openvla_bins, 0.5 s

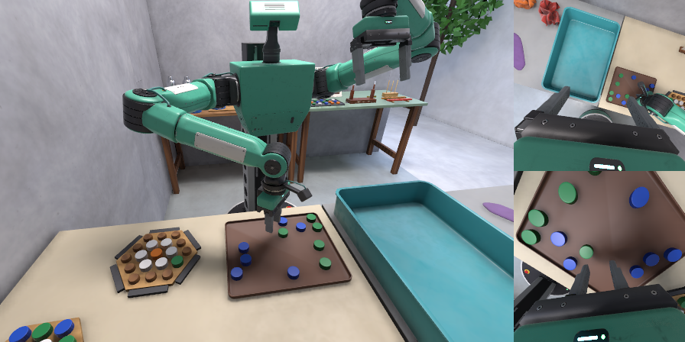R 48 152 686, 1 86 50, -50 44 -74, 39. L 289 -216 540, 14 98 14, -96 16 -22, 110. Base. Camera 1313, -1 -87 -50

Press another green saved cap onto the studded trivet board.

148 136 141 128 128 128 89 128 128 128 128 128 128 255 128 128 128
